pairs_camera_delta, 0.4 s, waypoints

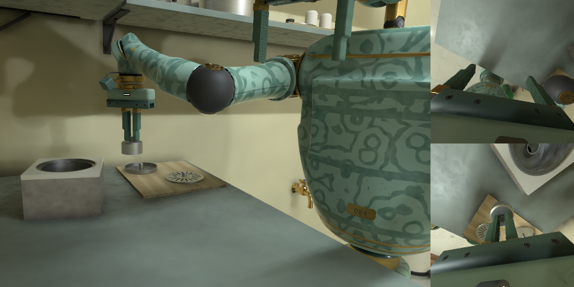R -216 -20 824, -3 98 19, -98 -7 18, 12. L 114 -127 447, -4 98 18, -74 -15 65, 110. Camera 1116, 4 -98 -18

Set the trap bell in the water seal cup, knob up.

R: position x=-124 y=+10 z=-100 rotation rx=-0.3 ry=-4.8 rz=-0.6 grip=-12 | L: position x=+0 y=+0 z=+0
